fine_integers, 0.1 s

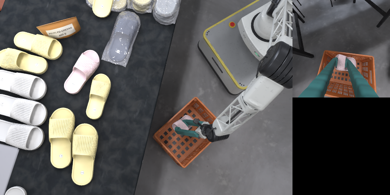R 820 248 365, 17 -27 -95, -97 -23 -11, 40. Camera 1101 251 2092, -10 -16 -98, -86 52 0
82028,24836,36493,23362,-18821,4701,3964

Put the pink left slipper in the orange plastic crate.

82094,24831,35707,23346,-18818,4676,3067
